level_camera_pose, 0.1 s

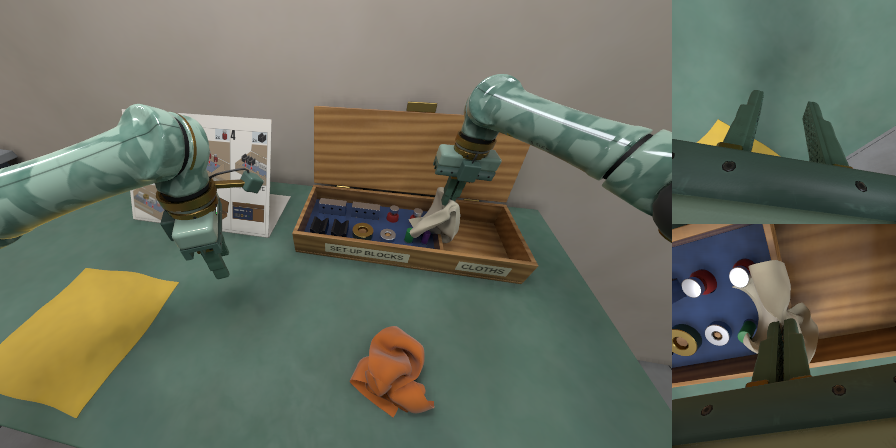R 261 343 451, -3 100 1, 98 4 -17, 3. L -199 334 265, -1 100 -1, 32 0 -95, 40. Base. Head 0 43. Camera 1343, 0 68 73, 100 0 0
R565586363497600501598504483003 L450583316499600499532500405040 B500500500 E500500

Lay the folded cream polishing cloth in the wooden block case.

R568589363495600501598505483000 L450584316
